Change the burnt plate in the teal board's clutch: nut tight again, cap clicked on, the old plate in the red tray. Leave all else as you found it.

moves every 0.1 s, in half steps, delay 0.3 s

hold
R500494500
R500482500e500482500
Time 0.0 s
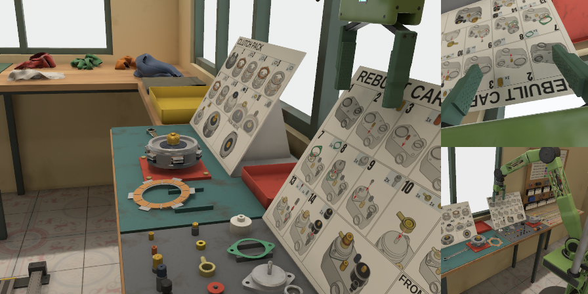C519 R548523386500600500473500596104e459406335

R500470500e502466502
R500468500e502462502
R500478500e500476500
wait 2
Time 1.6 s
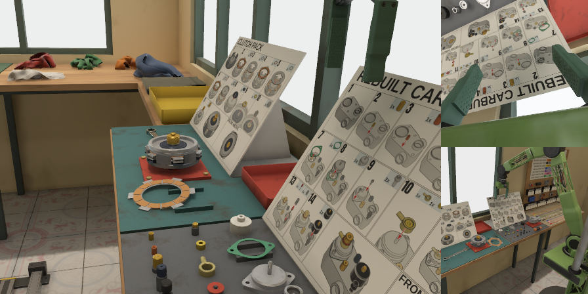C519 R539514382500600500487500599104e454396332

R461492484500520502500
R475494489498512500500
R490498497498506500500
R496498498
hold
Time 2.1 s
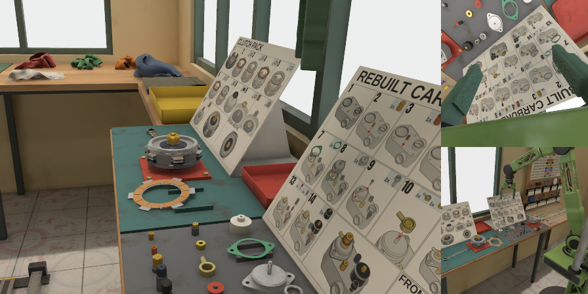C519 R524511376500600500513500599104e440388325

R500500500
hold
B500499506
B500498518
B500498531
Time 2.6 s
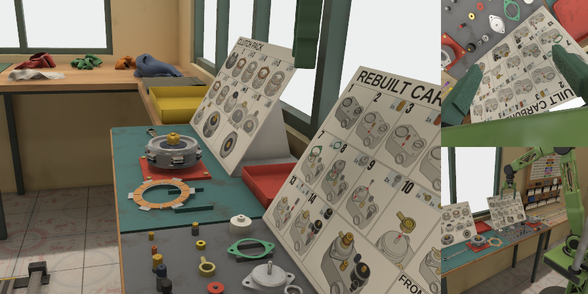C519 R523511376500600500514500599104e438388324

B500497543
B500495554
B500494563
B499494569
B498494574
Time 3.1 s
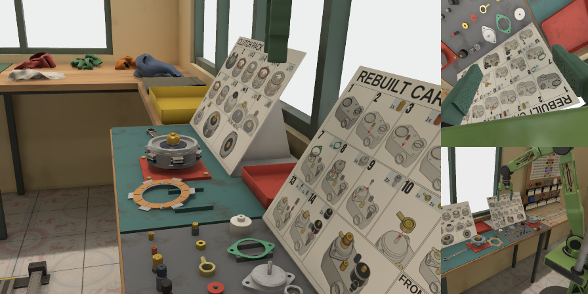C519 R516511387500600500506500600104e435388329

B499494577
B499493577
B497494576
B497494572
B498495565
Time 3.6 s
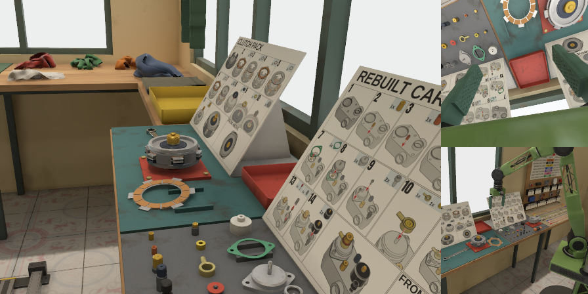C519 R482511421500600499477501597104e423388341

B498496557
B498497548
B498498537
B499498524
B500499511
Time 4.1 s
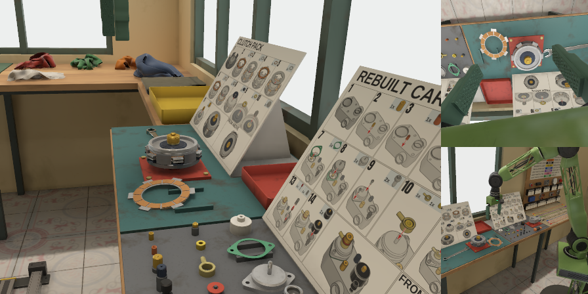C519 R446511440501600500454501589104e408388349

hold
hold
hold
hold
hold
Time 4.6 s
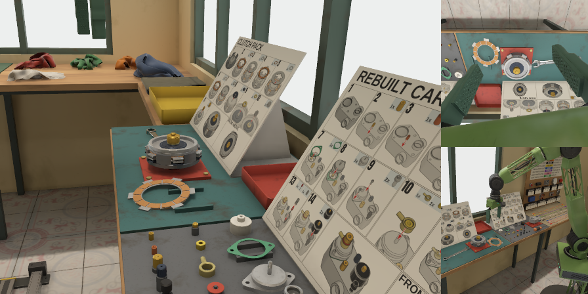C519 R437511444501600500449501586104e403388351

hold
R508504504500504500500
R522510507500510500460
R543520514500520500460
R559528519500528500460
R575540526500536500460
R586550530500540500465
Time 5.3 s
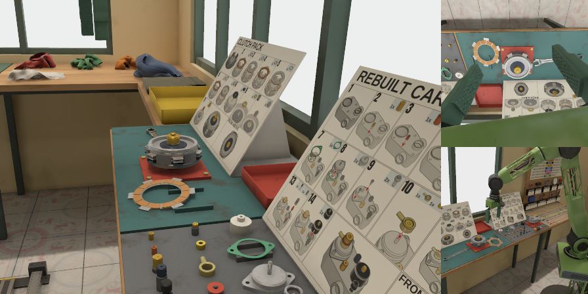C519 R439512445500600500452501588101e404389352

R588558530500540500500
R581568526500538500500
R569580522502534498500
R555590519502526498500
R541598514500520498500
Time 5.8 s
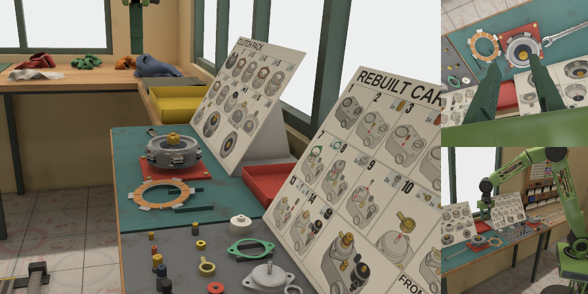C519 R459523451500600499482501598040e417396365

R529604511500514500500
R514604505
R506596502
R502578502
R500558500
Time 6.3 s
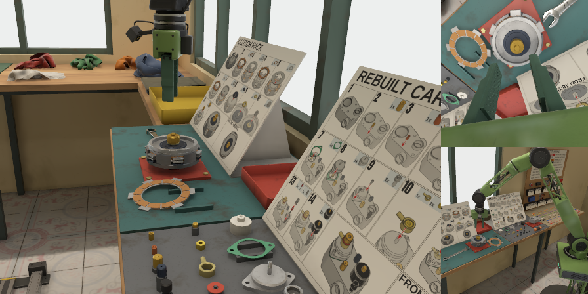C519 R473548456500600499506501600040e430409380

R500538498
R500526500
R500512500
R500504500500502500500
hold
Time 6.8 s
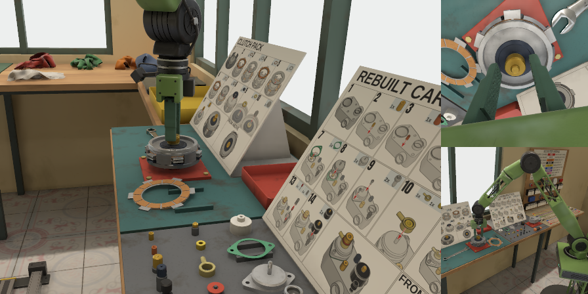C519 R473567456500600499506501600040e436417390

hold
R500502500
hold
hold
R500500500500498500460
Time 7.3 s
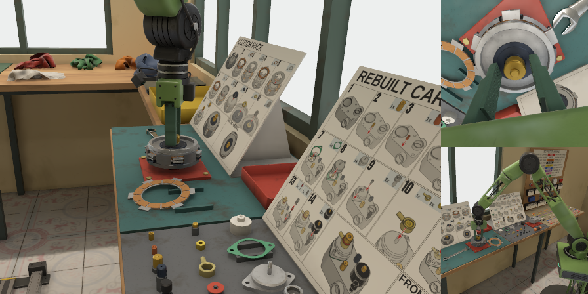C519 R473568457500600500507500600040e437418390

hold
hold
hold
hold
hold
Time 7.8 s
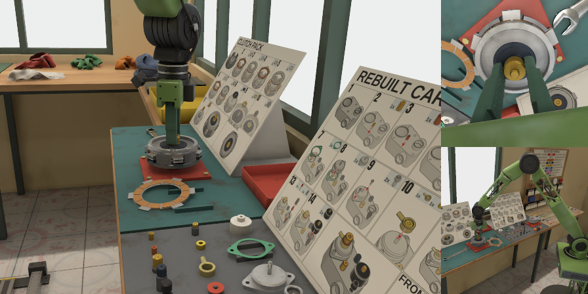C519 R474569457500600500506500600027e437418391

hold
R500494500
R500488500
R500482500
R502482500
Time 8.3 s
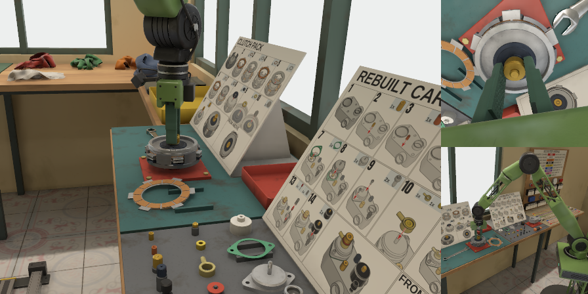C519 R474569457500600500506500600026e437418391

R502482502
R500478504
R501484514
R501490528
R502500544
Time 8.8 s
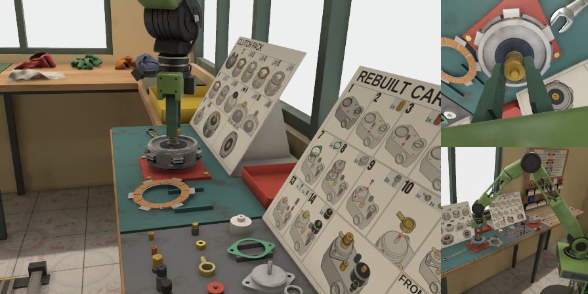C519 R474564457500600500506500600026e436416389

R505502554
R504504546
R502504532
R501500516
hold
